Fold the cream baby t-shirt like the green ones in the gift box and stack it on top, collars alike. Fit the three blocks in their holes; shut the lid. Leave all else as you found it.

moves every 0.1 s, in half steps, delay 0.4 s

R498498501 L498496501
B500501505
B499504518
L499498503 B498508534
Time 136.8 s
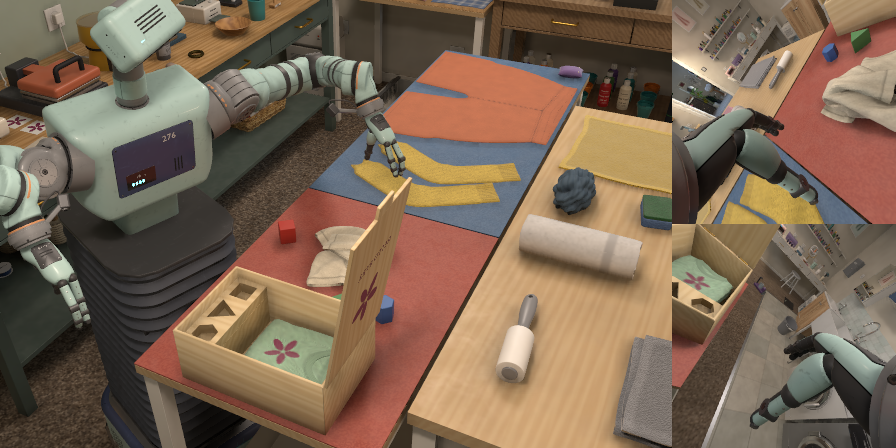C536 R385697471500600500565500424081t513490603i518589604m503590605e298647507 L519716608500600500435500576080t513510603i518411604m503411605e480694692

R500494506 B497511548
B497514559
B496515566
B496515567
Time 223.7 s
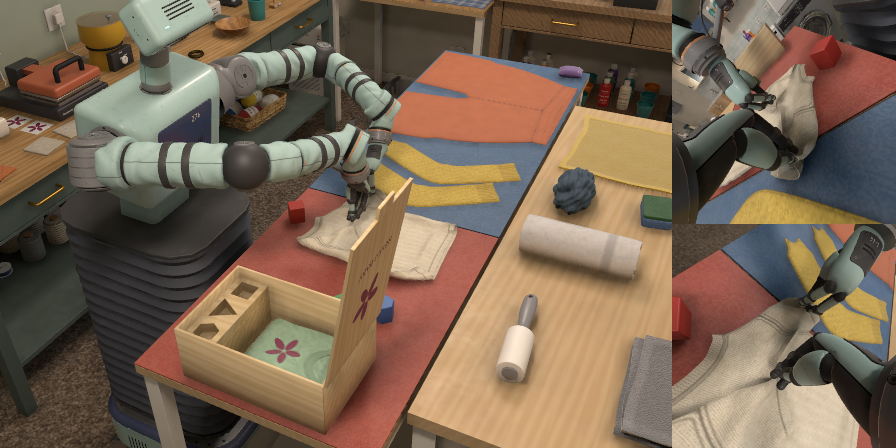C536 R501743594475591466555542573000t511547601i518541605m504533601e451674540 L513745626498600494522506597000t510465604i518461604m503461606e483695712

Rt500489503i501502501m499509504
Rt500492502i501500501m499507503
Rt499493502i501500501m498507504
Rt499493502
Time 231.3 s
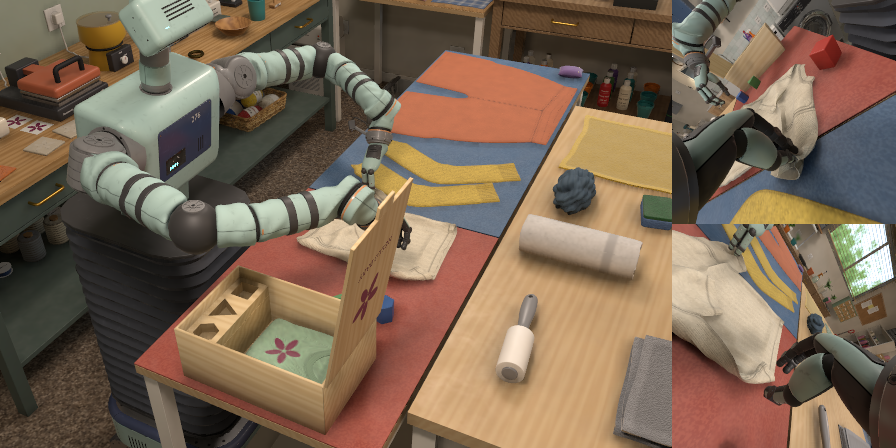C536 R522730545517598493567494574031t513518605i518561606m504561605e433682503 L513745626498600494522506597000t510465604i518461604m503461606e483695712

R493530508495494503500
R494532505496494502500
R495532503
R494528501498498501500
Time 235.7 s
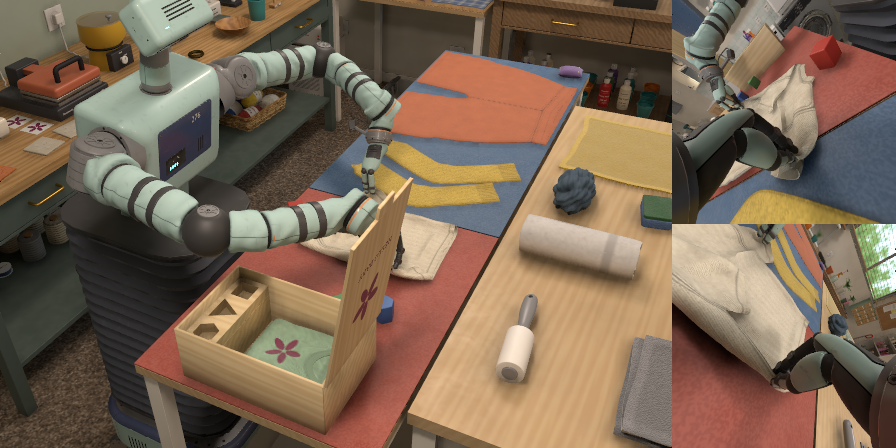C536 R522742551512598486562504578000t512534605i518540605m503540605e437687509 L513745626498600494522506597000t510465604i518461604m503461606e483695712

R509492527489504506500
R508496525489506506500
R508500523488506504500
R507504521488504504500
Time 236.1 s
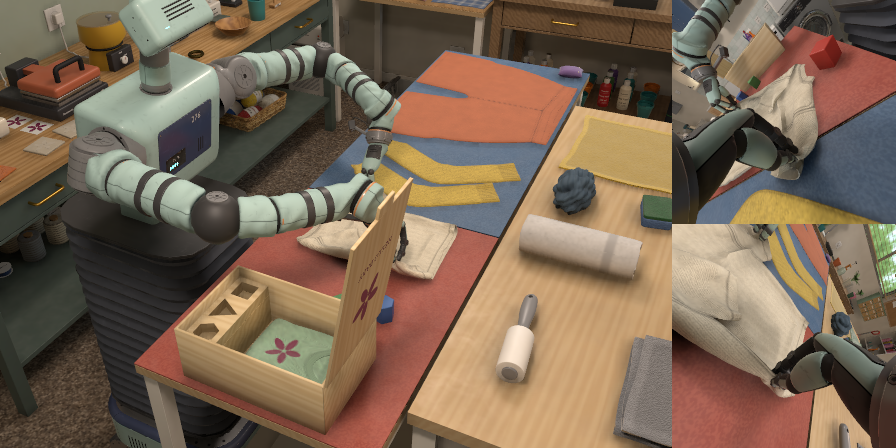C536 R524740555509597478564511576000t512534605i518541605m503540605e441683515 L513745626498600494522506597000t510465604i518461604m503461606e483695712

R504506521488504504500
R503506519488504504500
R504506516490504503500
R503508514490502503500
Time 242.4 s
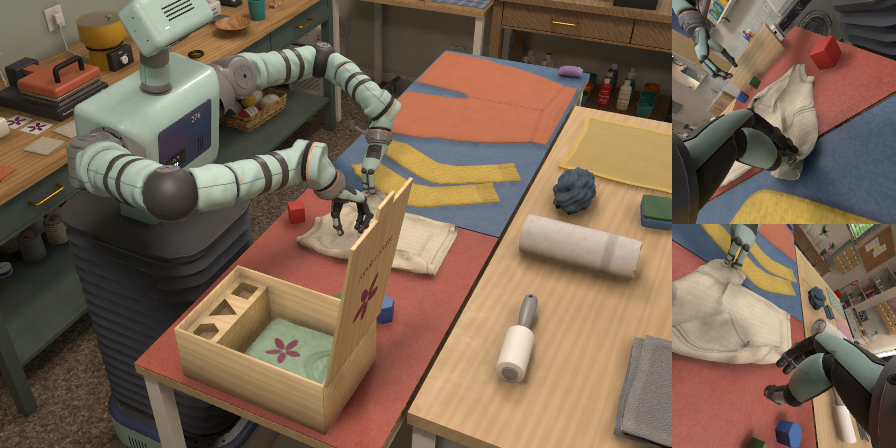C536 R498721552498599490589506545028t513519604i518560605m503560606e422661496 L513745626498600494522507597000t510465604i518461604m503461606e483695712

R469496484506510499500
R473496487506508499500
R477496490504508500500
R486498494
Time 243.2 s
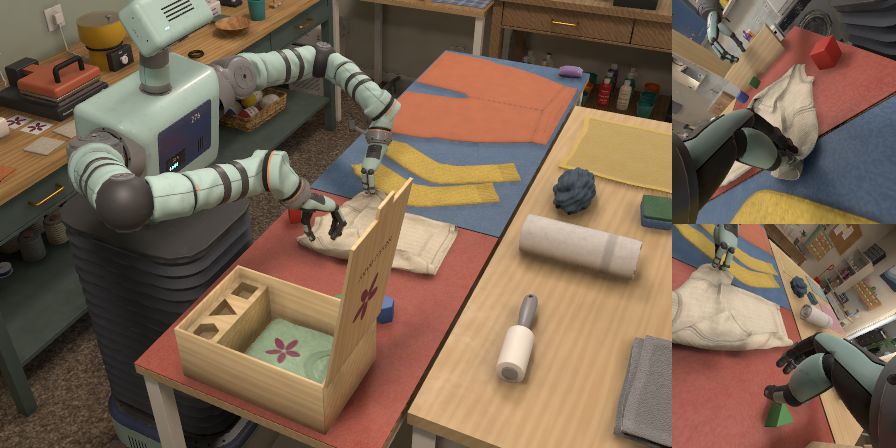C536 R485719545500600500596500529028t513519604i518560605m503560606e409659489 L513745626498600494522506597000t510465604i518461604m503461606e483695712

hold
L498488501500504500500
L498480501500506500500
L498476501499506498500
L497474499500506500500
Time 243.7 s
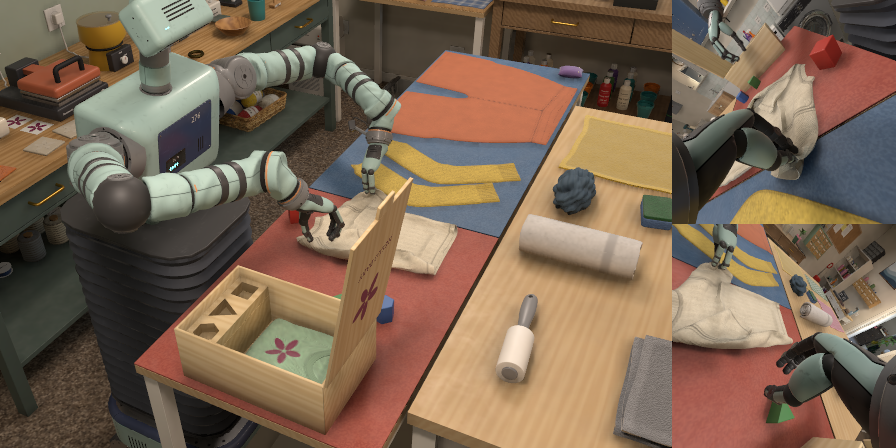C536 R485719545500600500596500529028t513519604i518560605m503560606e409659489 L513745626498600494522506597000t510465604i518461604m503461606e483695712

L497474499500508500500
L499472498500508500500
L498472496502506499500
L496472493504504498500
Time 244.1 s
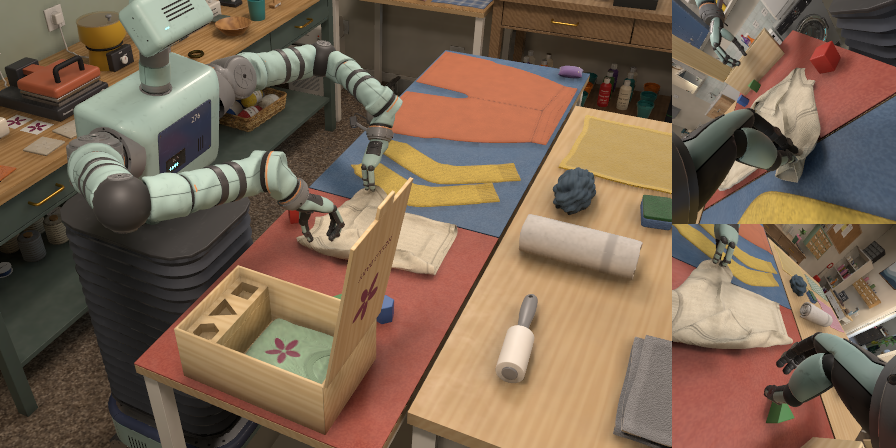C536 R485719545500600500596500529028t513519604i518560605m503560606e409659489 L513741626499600493526507596000t510465604i518461604m503461606e483693712

L493472486504504500500
L489472479504504500500
L485472472505502497500
L482472466505502497500
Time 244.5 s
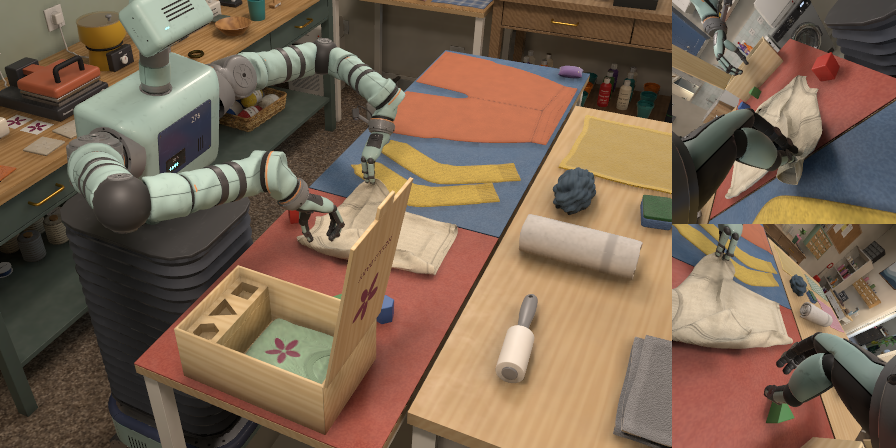C536 R485719545500600500596500529028t513519604i518560605m503560606e409659489 L513736625499600494531506595000t510465604i518461604m503461606e485691710

L482476466505502497500
L482480466505504497500
L483482464505504497500
L481484460508502498500
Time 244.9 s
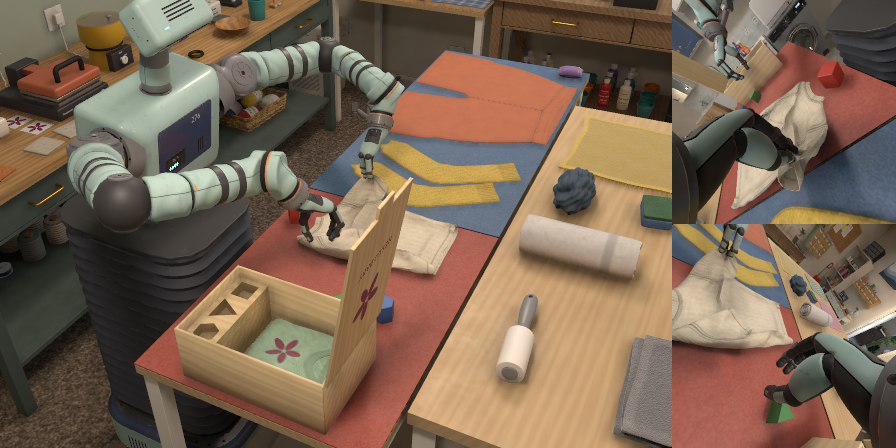C536 R485719545500600500596500529028t513519604i518560605m503560606e409659489 L511730620500600498533502594000t510465604i518461604m503461606e489690706

L479486459508502498500
L480488458507504496500
L481490460509504495500
L480494461509502495500
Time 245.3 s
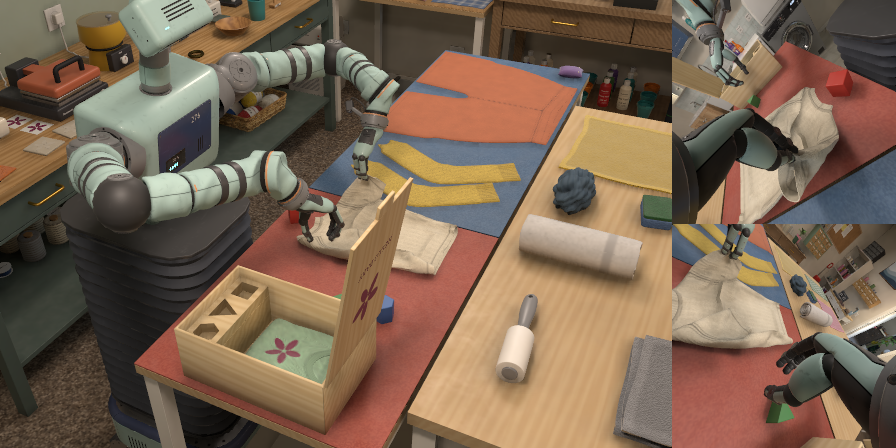C536 R485719545500600500596500529028t513519604i518560605m503560606e409659489 L508727613501600503535497594000t510465604i518461604m503461606e494690699

L479498459509502495500
L480502458509502495500
L481506460509502495500
L480508461509500495500
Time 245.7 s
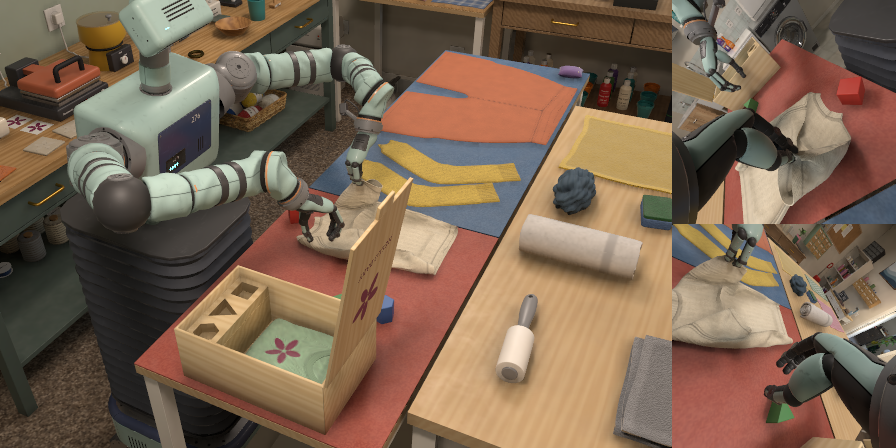C536 R485719545500600500596500529028t513519604i518560605m503560606e409659489 L504725604504599510537489592000t510465604i518461604m503460606e499690689

L481510463509500495500
L482512466509502495500
L483514468511502494500
L486516469511502494500
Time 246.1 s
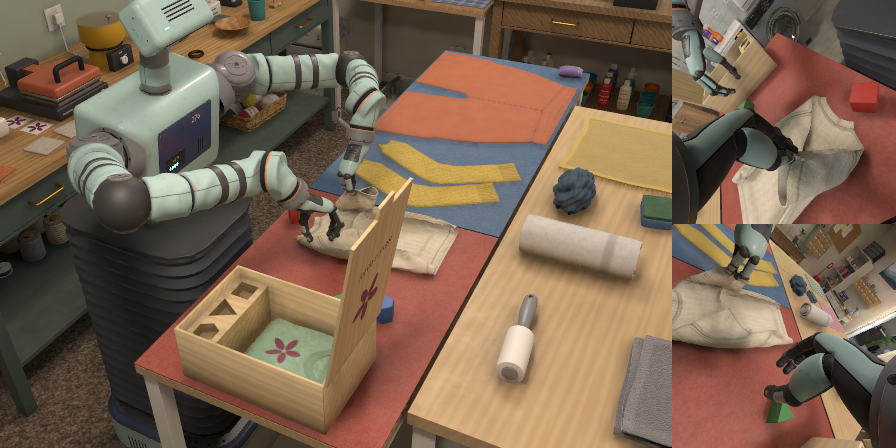C536 R485719544500600500596500529028t513519604i518560605m503560606e409659489 L500727595507598517538481591000t510465604i518461604m503460606e503690678

L485518472510502497500
L486518473509502495500
L488520477507502496500
L488520481507500496500
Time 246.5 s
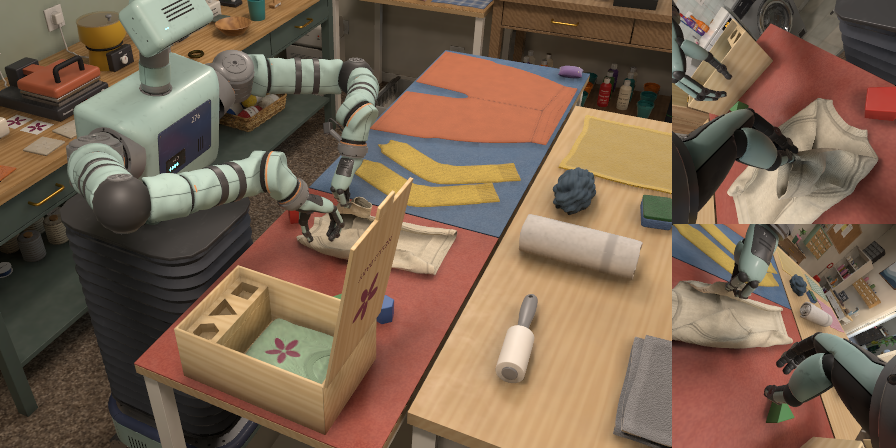C536 R485719544500600500596500529028t513519604i518560605m503560606e409659489 L497730588511596525538473588000t510465604i518461604m503460606e506690667

L490518485507502496500
L491518487505502497500
L492518489505500497500
L493516490
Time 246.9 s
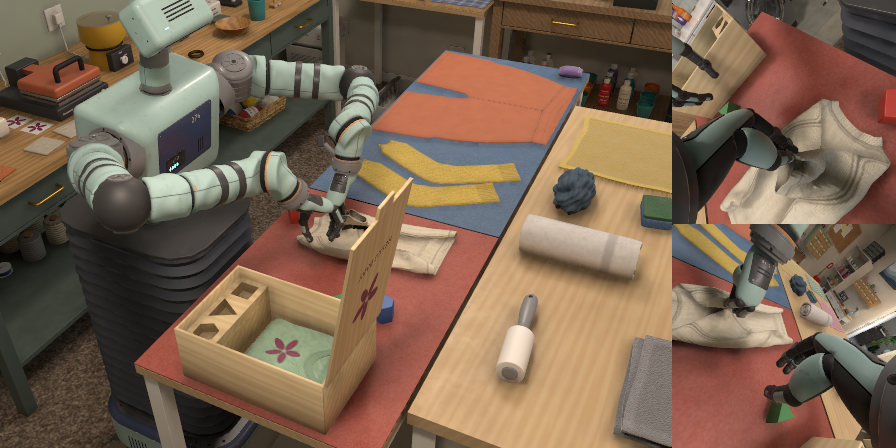C536 R485719544500600500596500529028t513519604i518560605m503560606e409659489 L495735582514594531538466586000t510465604i518461604m503460606e506691659

L496514493504502498500
L495514494504502498500
hold
L498500501
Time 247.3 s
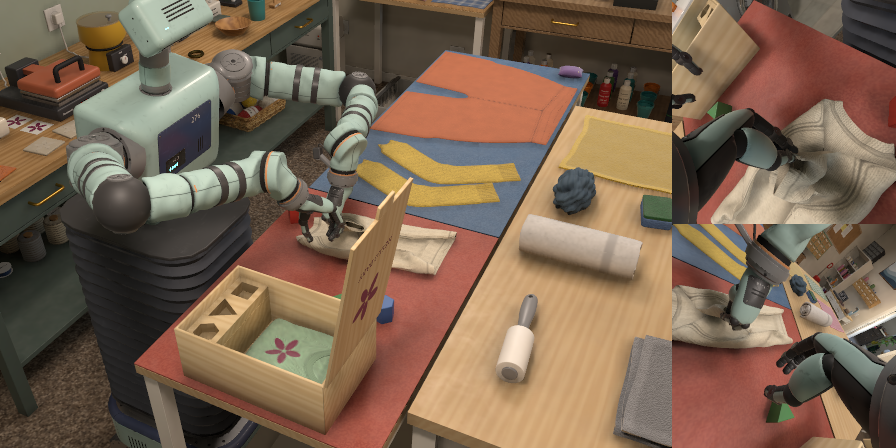C536 R485719544500600500596500529028t513519604i518560605m503560606e409659489 L493739579516592536538461584000t510465604i518461604m503460606e506693654

hold
hold
hold
hold
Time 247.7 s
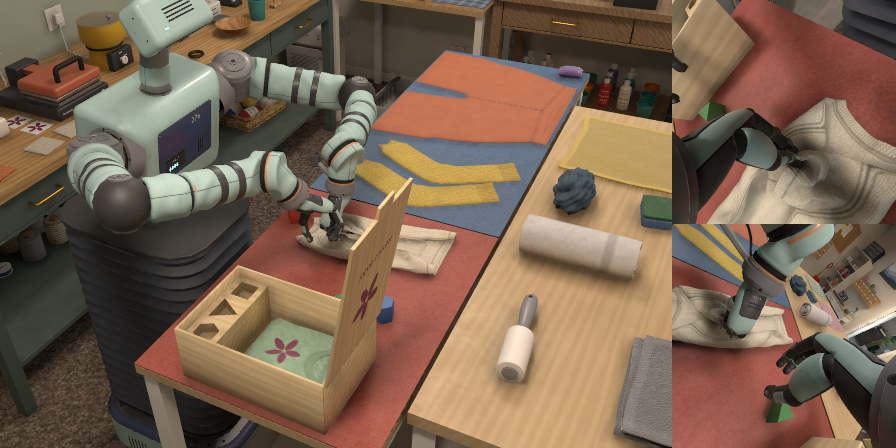C536 R485719544500600500596500529028t513519604i518560605m503560606e409659489 L493742578517591537538459583000t510465604i518461604m503460606e505694652

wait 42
L499500498
L498504496
L496506497
L496504497
L496502497
hold
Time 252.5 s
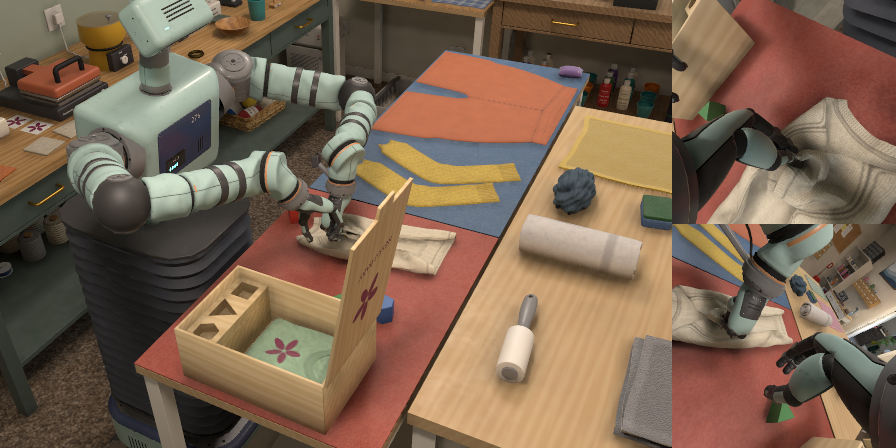C536 R485719544500600500596500529028t513519604i518560605m503560606e409659489 L493743577517591537538459583000t510465604i518461604m503460606e505694652

hold
hold
Lt508467480
Lt506474486i497516491m501507494
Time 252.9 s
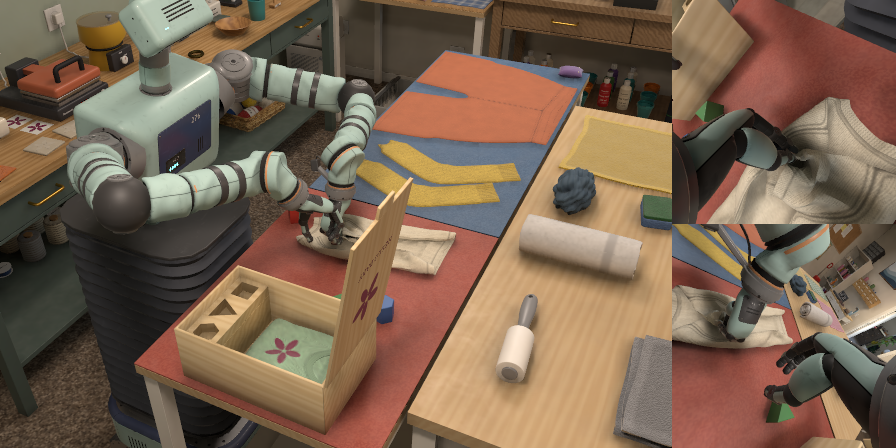C536 R485719544500600500596500529028t513519604i518560605m503560606e409659489 L492744577517591537538459583000t510465604i518461604m503460606e505695651

Lt504495497i499498499m501492500
Lt503514501i500483502m500482500
Lt503519501i500480501m501482500
Lt504521501i499478499m501485499
Lt501511500i499489499
Lt500503500i500496500m501497500
hold
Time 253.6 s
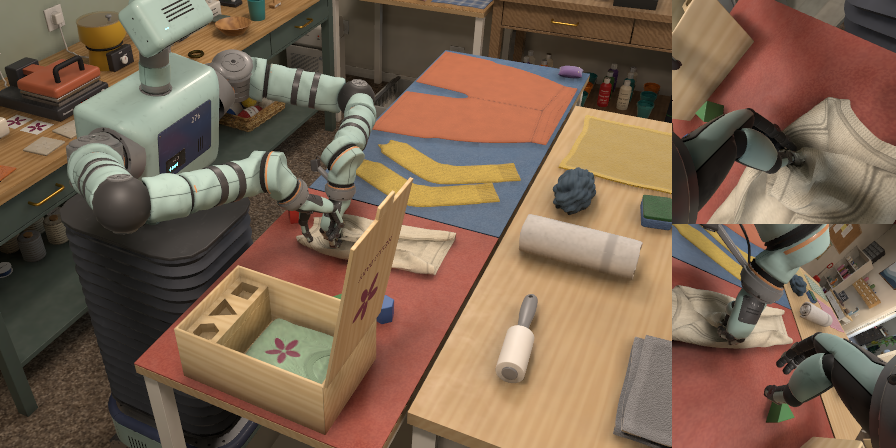C536 R485719544500600500596500529028t513519604i518560605m503560606e409659489 L492744577517591537538459583012t512472604i518449606m503446606e505695651

hold
Li500501500
L498492501
L496482497
L495472496
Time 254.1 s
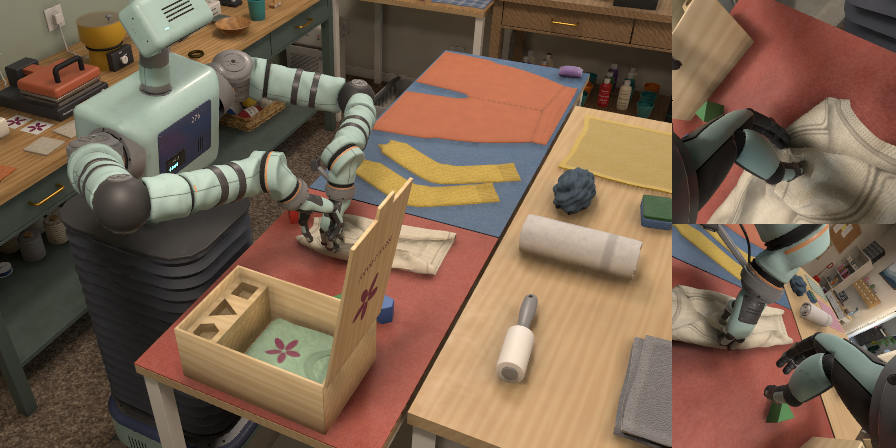C536 R485719544500600500596500529028t513519604i518560605m503560606e409659489 L492744577517591537538459583031t512482604i518439605m504439605e505695651

L494468497
L496466497
L497466499
L499466503498498501500e502490504
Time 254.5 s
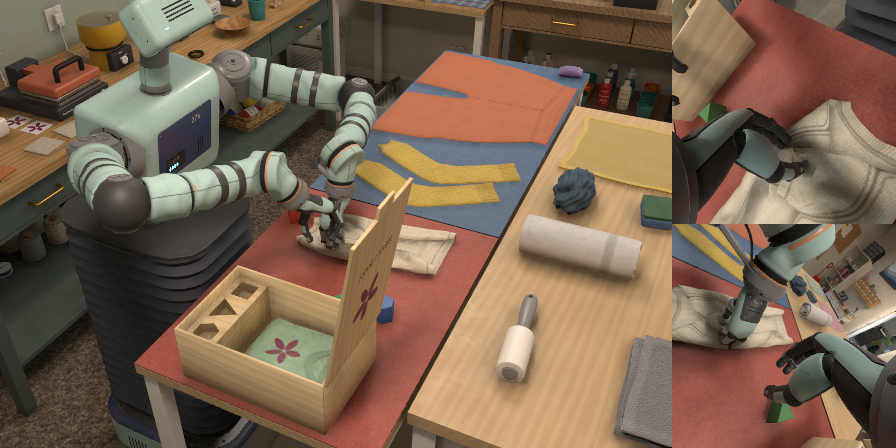C536 R485719544500600500596500529028t513519604i518560605m503560606e409659489 L492741576517591537538459583030t512482604i518439605m504439605e505693650

L503464510492492502500
L506464520488486504500
L512462532487484505500
L517462541487484505500
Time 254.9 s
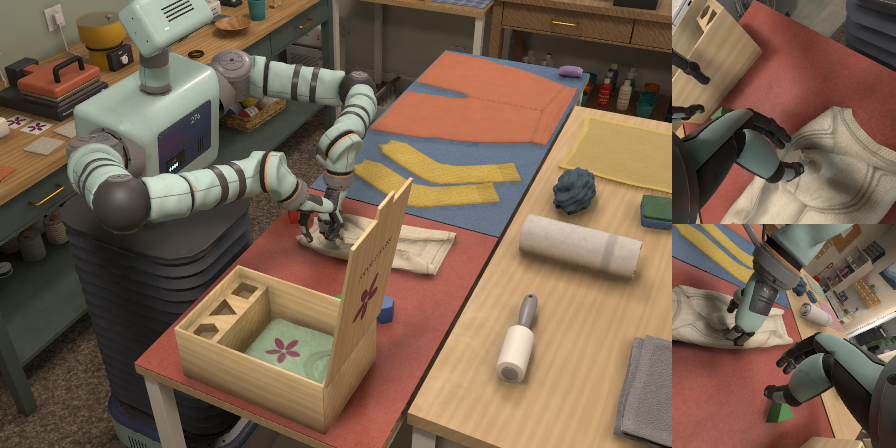C536 R485719544500600500596500529028t513519604i518560605m503560606e409659489 L492734576517591537538460583030t512482604i518439605m504439605e506689650

L519466549486484503500
L521470552484484504500
L522476554485484506500
L521484552487482505500
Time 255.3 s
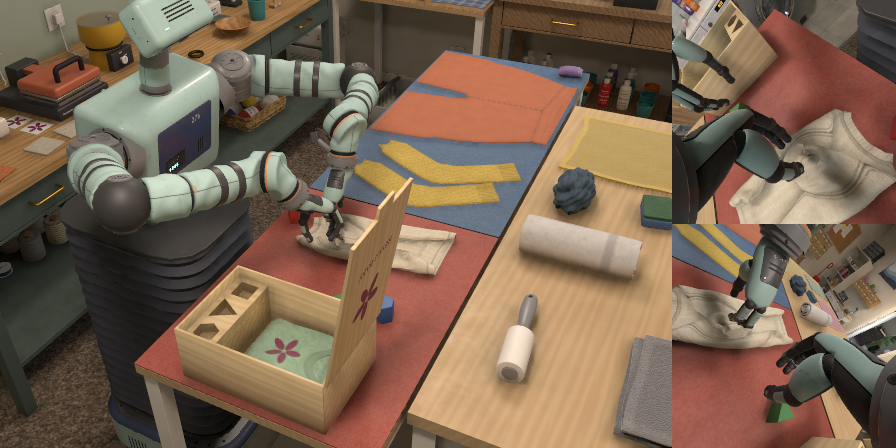C536 R485719544500600500596500529028t513519604i518560605m503560606e409659488 L494726581510595529529469591030t512482604i518439605m504439605e506686661

L519490549488480502500
L517494545489480501500
L516498544491480500500
L515498542491478500500
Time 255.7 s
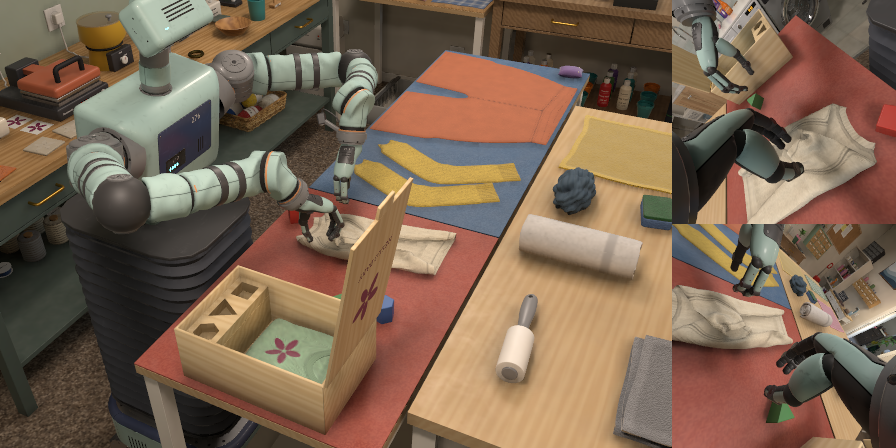C536 R485719545500600500596500529028t513519604i518560605m503560606e409659488 L499722592504598519518481597030t512482604i518439605m504439605e504685678

L514496540491478500500
L513498538491480500500
L511498537491482500500
L511498535493484499500
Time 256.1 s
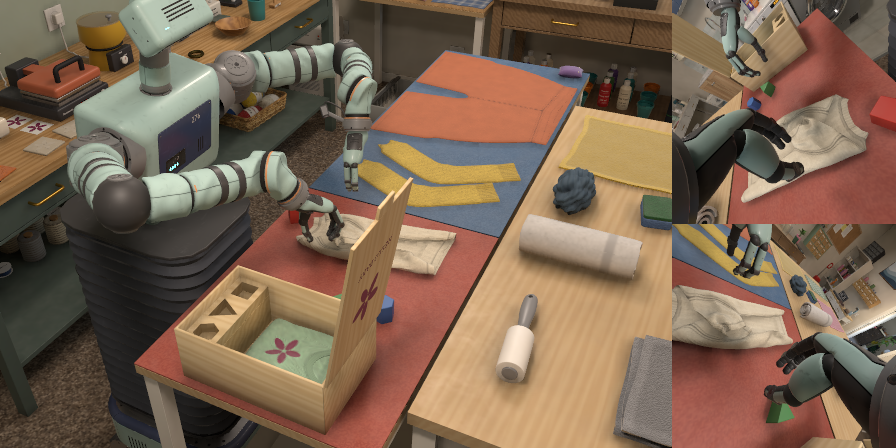C536 R485719545500600500596500529028t513519604i518560605m503560606e409659488 L503721602501599511502489599030t512482604i518439605m504439605e498684692

L510496531493486499500
L507496526496486500500
L507498521496488500500
L505498518497492499500
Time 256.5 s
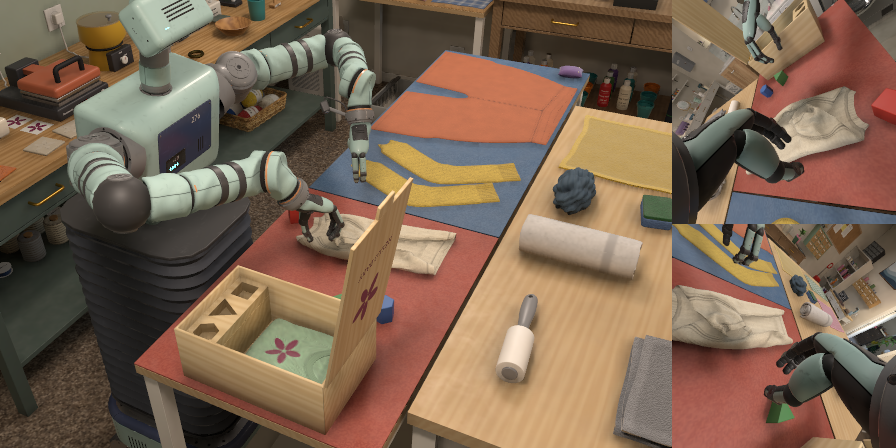C536 R485719545500600500596500529028t513519604i518560605m503560606e409659488 L506721610500600504488496599030t512482604i518439605m504439605e492681703

hold
hold
L497496499500500500500
hold
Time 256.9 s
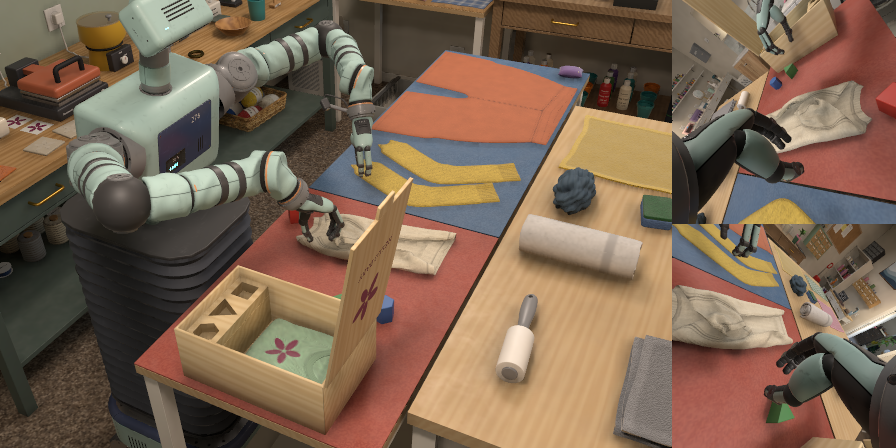C536 R485719545500600500596500529028t513519604i518560605m503560606e409659489 L508722615500600501480499598030t512482604i518439605m504439605e487678708

hold
hold
L497498499
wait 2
R494498510502500499500t500498500i500503500m500503500 L492498497498500501500t500502500i500498500m500497500
R491500521t500496500i500504500m500504500 L487498496t500503500
R487504527502500499500 L482500496499498503500i500498500
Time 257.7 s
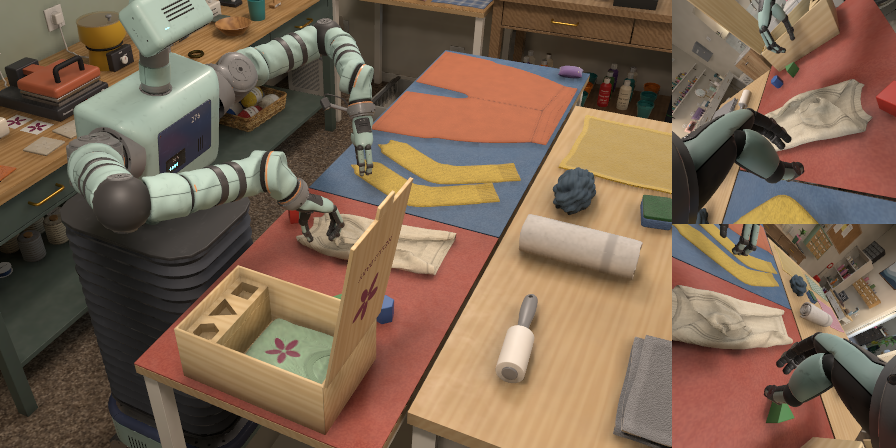C536 R485719545500600500596500529028t513519604i518560605m503560606e409659489 L508722615500600501479499598030t512482604i518439605m504439605e487678709

R486504530504500498500 L481502494497498504500
R485504532 L481502494i500499500
R484506533504500500500 L478502493497500504500
R485508535504498500500 L477504491496500505500
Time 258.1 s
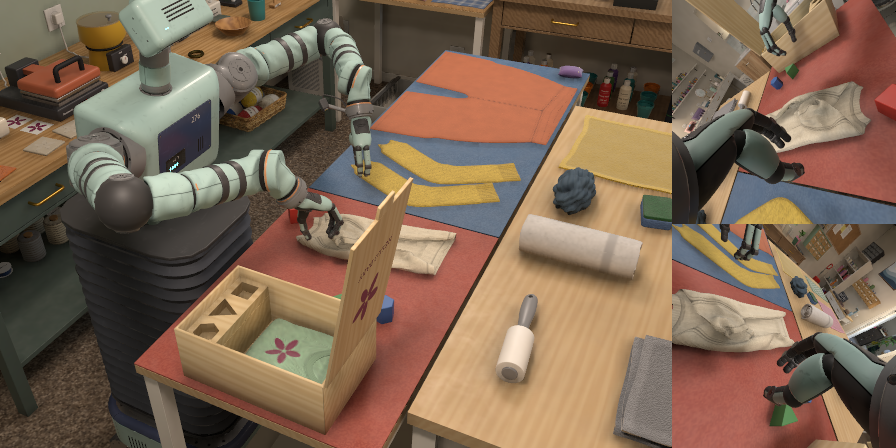C536 R484720548500600501596499529034t513516604i518563605m503563606e410659489 L506722614499600500479500598034t512484604i518437605m504437605e487678709

R484510538504498498500 L477506491
R484512538504500498500 L476508492497498504500
R484512538506500499500 L476510492496498505500
R484512538506498499500 L477512494496500505500
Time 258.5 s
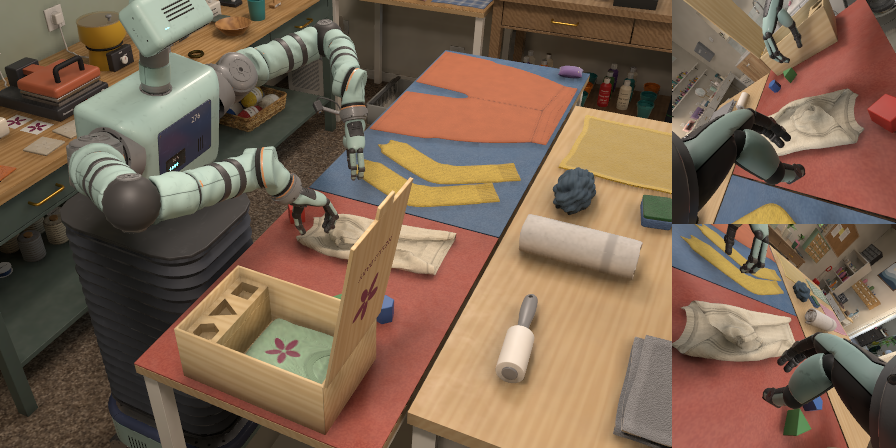C536 R481721556501600504595498530036t513515604i518563605m503563606e413661490 L502723612496600497478502598036t512485604i518436605m504436605e487679709

R484516538504498498500 L477514494496500505500e501522497
R485518535504500498500 L477514491496498505500
R486518534506500499500 L480516492496498505500
R486520530506498499500 L480518492497498504500
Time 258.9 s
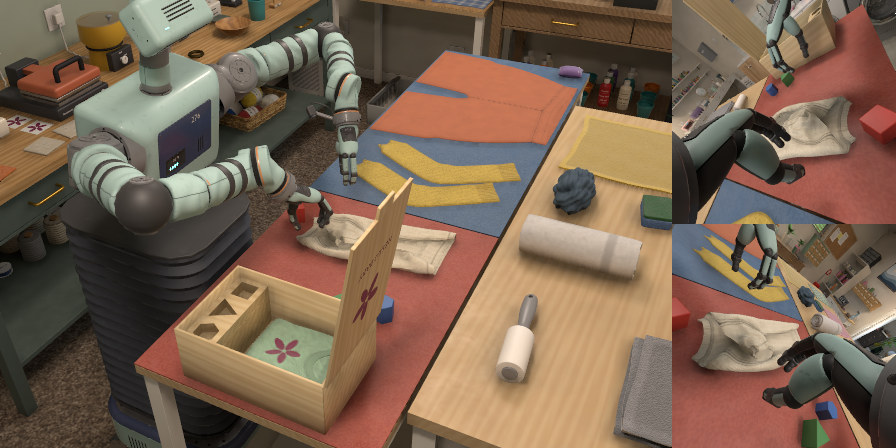C536 R478725564502600507595496530036t513515604i518563605m503563606e417664492 L497726611494600495477504597036t512485604i518436605m504436605e487681709

R487520527506498499500 L481518494497498504500
R490520523506498499500 L483518493496500505500
R492520520505500497500 L486518494496500505500
R493522517505500497500 L488518495496498505500
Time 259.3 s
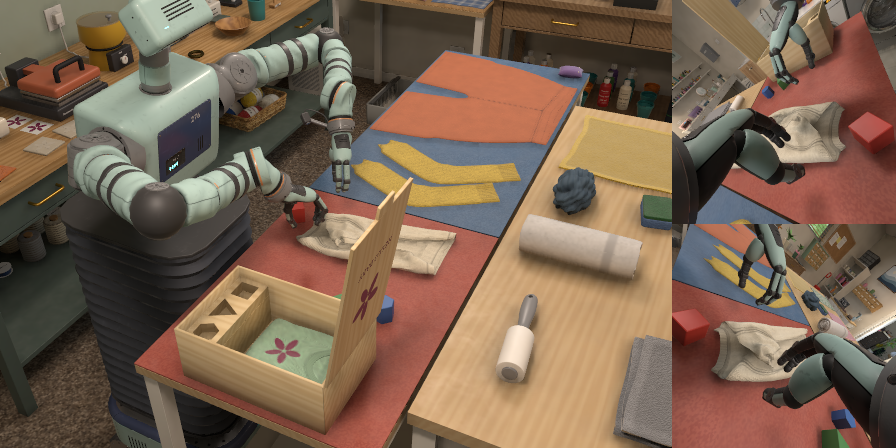C536 R475729572503599511595494531036t513515604i518564605m503564606e422669494 L493730609490599492476506597036t512485604i518436605m504436605e487685709

R494522514 L488520495496498505500
R497522511502500499500 L488520495
R497522508502500499500 L491520496
R497522508 L492522497
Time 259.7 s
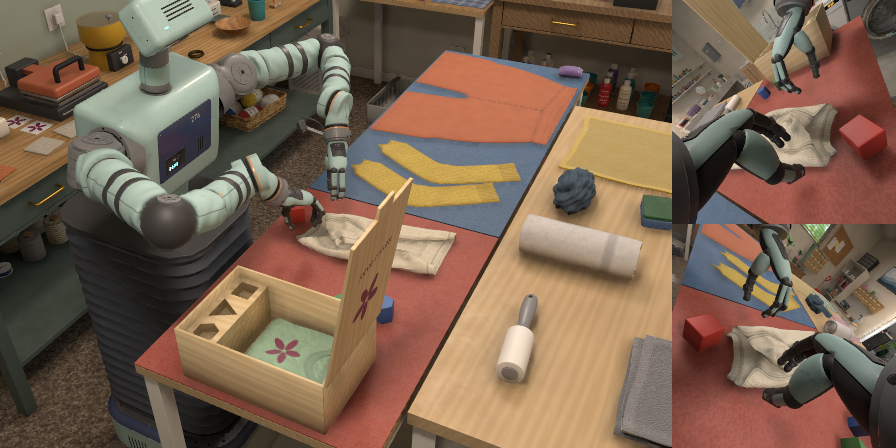C536 R474735577504599515595492531036t513515604i518564605m503564606e424675495 L490735608487598488475508596036t512485604i518436605m504436605e487689709

R497524506e505522504 L492522497
R497522506501500497500e505520504 L492522497
R496522505 L494522497497500499500
R496520502 L496520497
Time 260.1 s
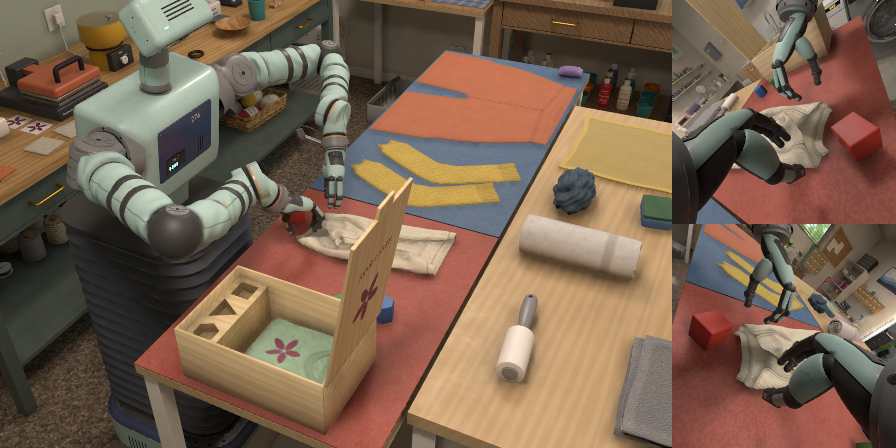C536 R474740579504599516595491531036t513515604i518564605m503564606e426681496 L488740607486598487474509596036t512485604i518436605m504436605e486694708

R498516501 L497518499
R498516501 L496516500
R498512501 L495512498
R498506501 L497506499
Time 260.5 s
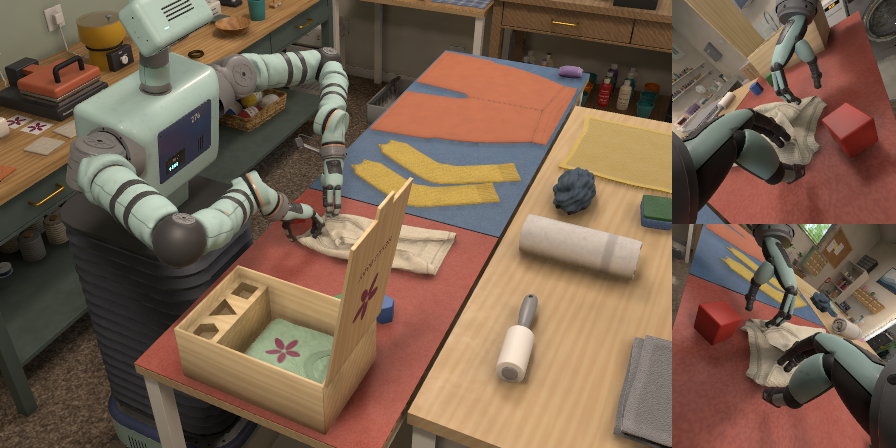C536 R474745580505599516595490531036t513515604i518564605m503564606e427686497 L488746606486598486474510596036t512485604i518436605m504436605e486698708

R497500499
L497500499
Lm499500500
hold
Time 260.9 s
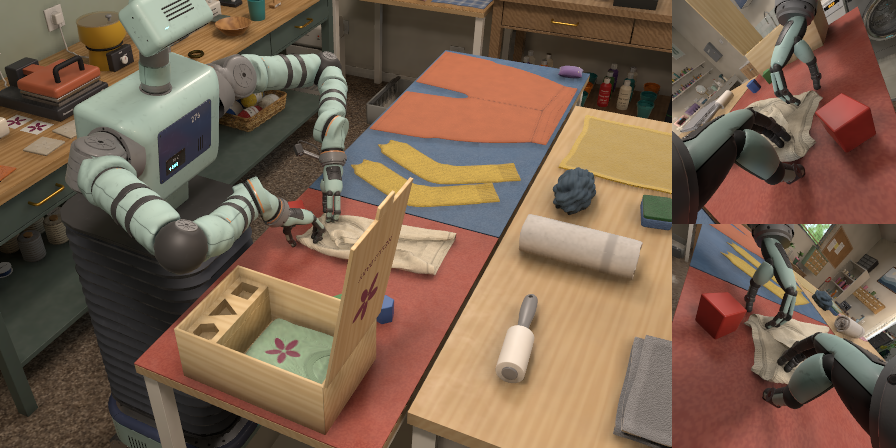C536 R474749580505599516595490531036t513515604i518564605m503563605e427689497 L487748606486598486474510596036t512485604i518436605m504437605e485700708

Rm501500500
hold
R500500500
Lt501500500
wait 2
Rt500501500 Lm500499501
Rt500503500i500497500m499497500 Lt501498500i500503500m500502500
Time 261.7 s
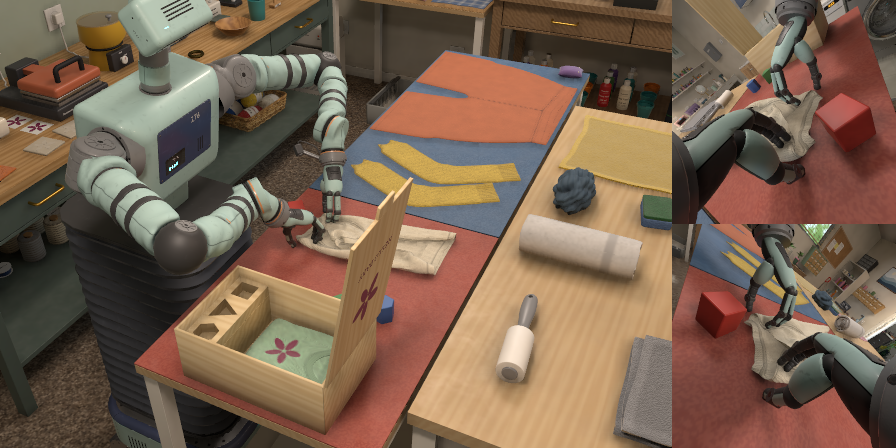C536 R474749580505599516595490531036t513515604i518563605m504563605e427689497 L487749606486598486474510596036t512485604i518436605m503437605e485701708

Rt500505500i500495500m499495500 Lt500495500i500505500m500505500
R500498500 Li500505500
Rt500504500i500495500m500495500 L499500498i500505500m500505500
Rt500504500i500495500m500495500 Lt500496500i500505500m500505500
Rt500504500i500495500m500495500 Lt500496500i500505500
Rt500504500i500495500m500495500 Li500505500m500504500
Rt500504500i500495500m500495500 Lt500496500i500505500m500504500
Rt500504500i500495500m500494500 Lt500496500i500506500m500504500
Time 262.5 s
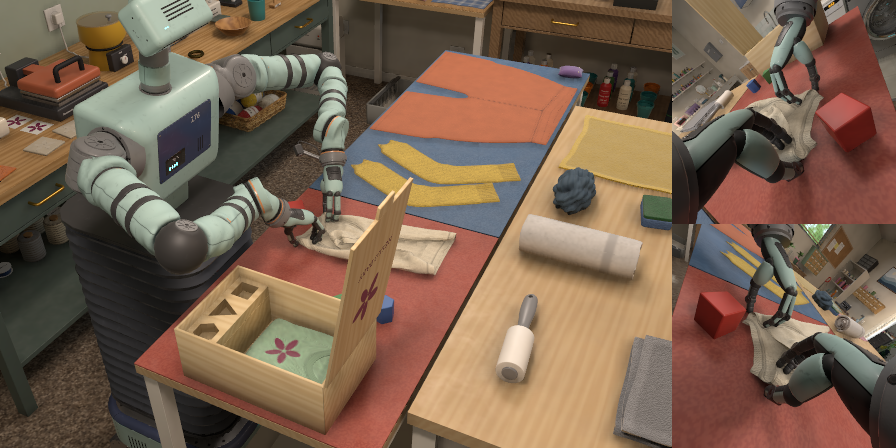C536 R474749580505599516595490531026t513519604i518558605m503559605e427689497 L488749606486598486474510596027t513481604i518442605m503441605e485701708

Rt500504500i500495500m500494500 Lt500496500i500506500m500504500
Rt500504500i500495500m500494500 Lt500496500i500506500m500505500
Rt500504500i500495500m500494499 Lt500496500i500506500
Rt500504500i500494500m500498499 Lt500496500i500506499m500499500
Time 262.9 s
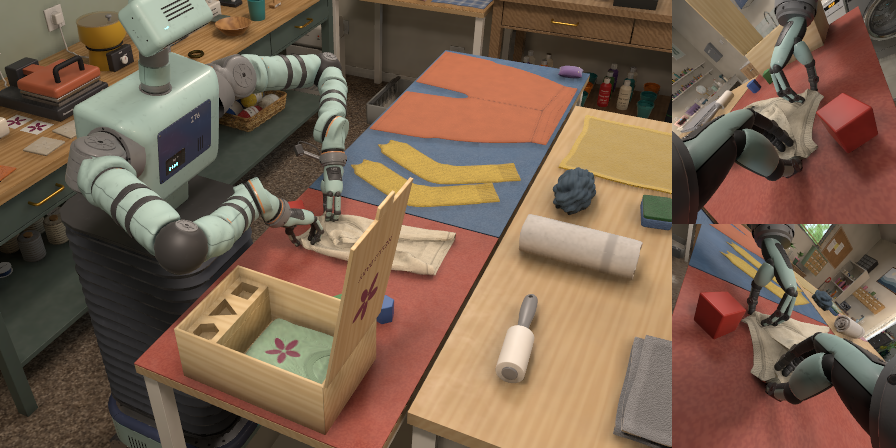C536 R474748580505599516595490531017t513523604i518552605m503554606e427689497 L488749606486598486474510596018t513477604i518448606m503444605e485701708

R497502499500500500500t500505500i500494500 Lt500496500i500507499m500499500
Rt499505500i500494499 Lt500495500i500506499
Rt499505500i500493498 Li500505499
Rt500506499 Lt500494500
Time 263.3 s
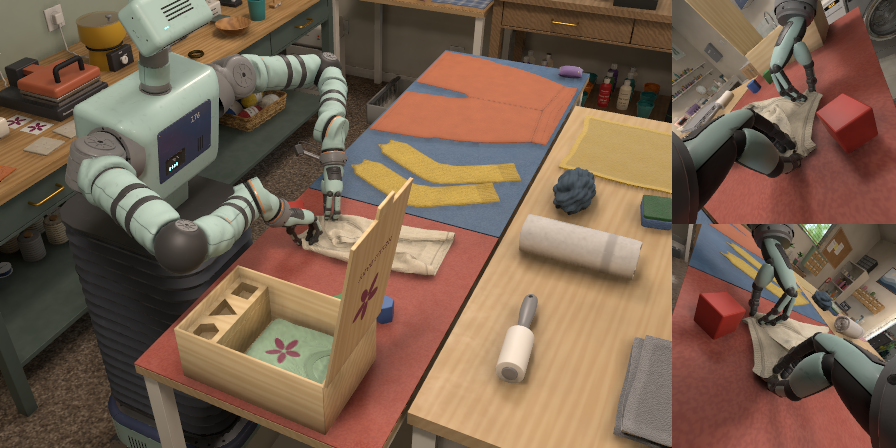C536 R474748580505598516595490531008t513528605i518547606m503550606e427688497 L488748606486598486474510596009t513473604i518454606m503447605e485701708

Rt500508499i500497499 Lt500493499
Rt501510497i499493497m500498499 Lt500492500
Rt503523490i497484492m501493497 Lt501484494i498512495m500504499
Rt505535481i496476487m501488495 Lt503471486i496520490m500509497
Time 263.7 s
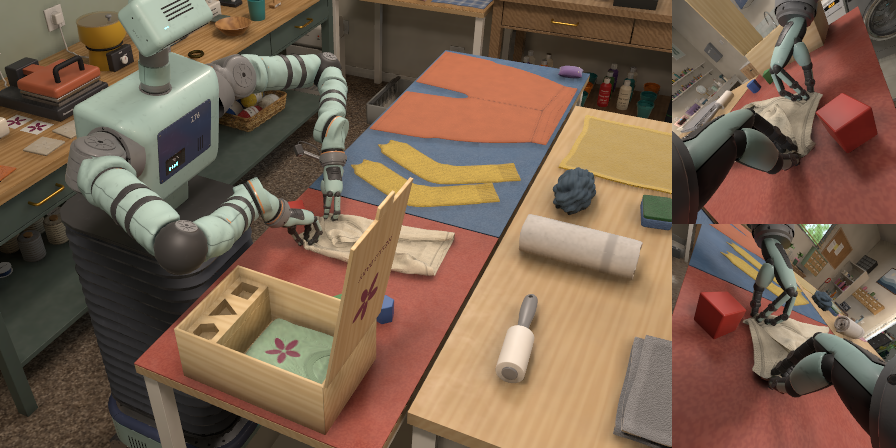C536 R474749580506598516594489531003t512530605i519542606m503550605e427689497 L487749606486598486474510596006t513470605i519458606m503446605e485701708

Rt505537478i495475485m501488495 Lt506461477i494526485m500514495
R498498501 Lt507464478i492523486
Lt510470481m501511496
Li496520487
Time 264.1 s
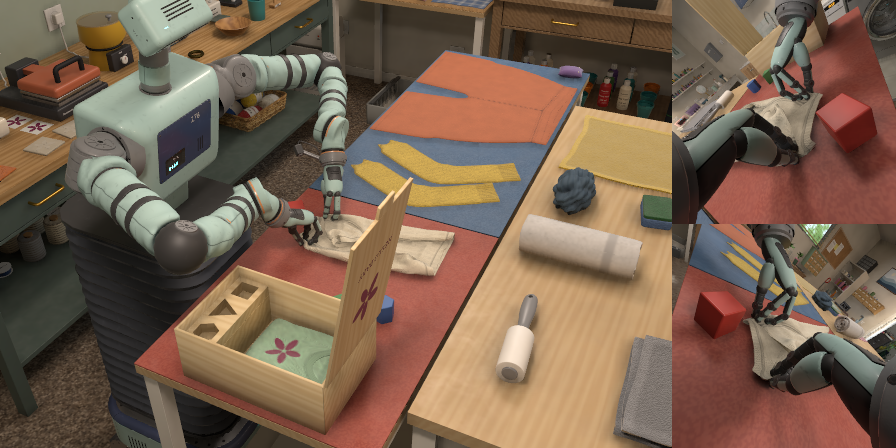C536 R474749580505598516594490531000t512532605i519542606m504548604e427689497 L488749606486598486474510596000t511466605i521460605m503447604e485701708

L497500499t509475484i498511492
R500498500i495474485 L498500496
hold
R500498500
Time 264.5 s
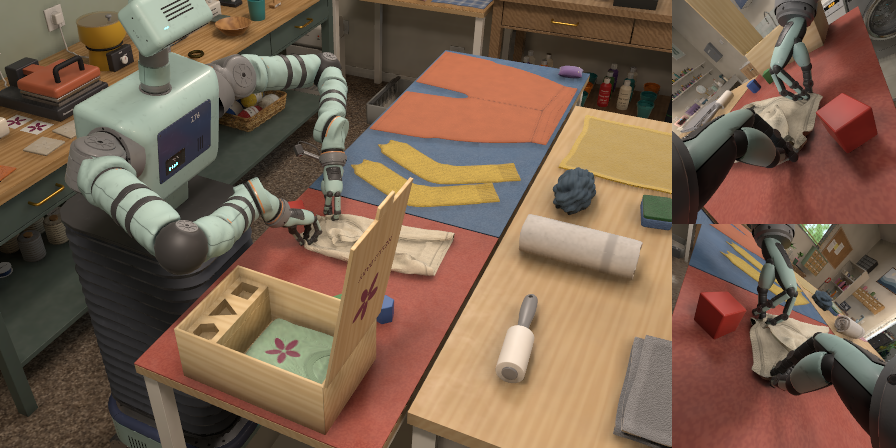C536 R474749581505599516595490531000t512533605i519542606m505548604e427689498 L488749606486598486474510596000t509456601i516472599m503446605e485701708

hold
R500500500 L498500496
hold
R500498500
L499500498
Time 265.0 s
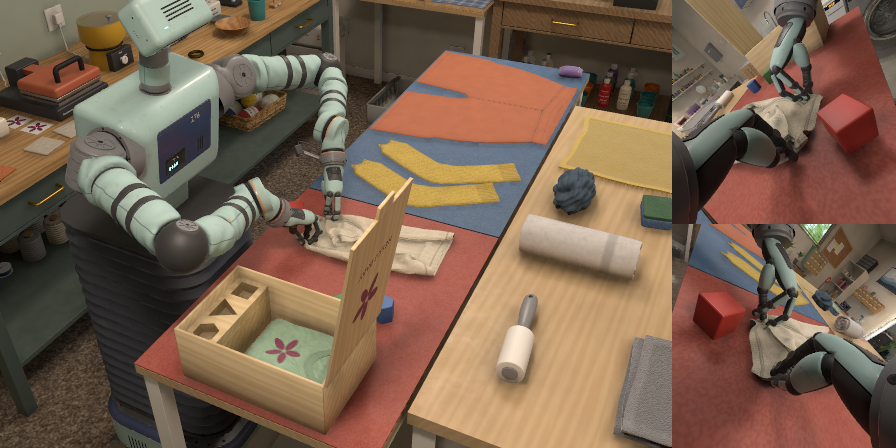C536 R475749581505599516595490531000t512532605i519542605m505548604e427689498 L488749606486598486474510596000t509456601i516471599m503446605e485701707

hold
R500498500 L498500496
hold
R500500500
R500500500
